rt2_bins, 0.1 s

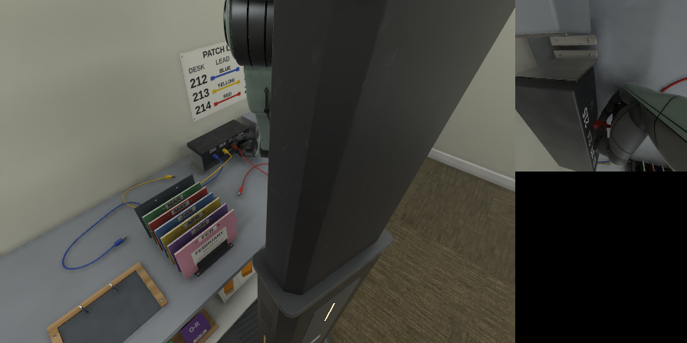R 575 -152 870, 39 92 -7, -7 -5 -100, 0, tips 20 41 128, 25 66 132, 8 53 78, -13 50 69. Base. Camera -260 237 1552, 63 -39 -67, -53 -85 0

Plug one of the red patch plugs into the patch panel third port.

0 128 128 128 128 128 128 220 128 124 128 128 133 128 128 128 128 128 128 130 128 128 128
